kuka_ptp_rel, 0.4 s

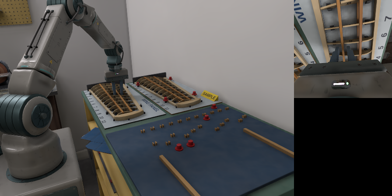R joints -48 38 0 90 0 51 142, 433 424 30, 0 1 -100, -100 6 0, 24. Torso joints 510. Base. Camera 161 -662 387, 34 88 -34, 92 -39 -7

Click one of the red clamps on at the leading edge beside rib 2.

PTP_REL {A1 0.00, A2 -0.84, A3 -0.06, A4 -0.11, A5 0.04, A6 0.94, A7 -0.06}
